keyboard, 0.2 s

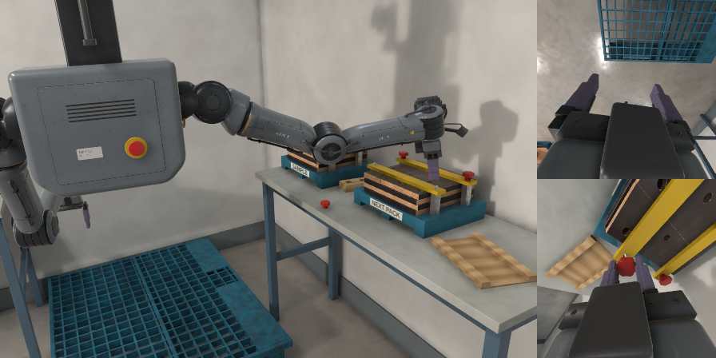R 487 452 1250, 19 98 9, 25 -14 96, 32. L -743 653 1409, 0 100 0, 95 0 30, 94. Base. Camera 1501, -2 34 94, 100 5 0

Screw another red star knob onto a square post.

R> d3 f6 x9
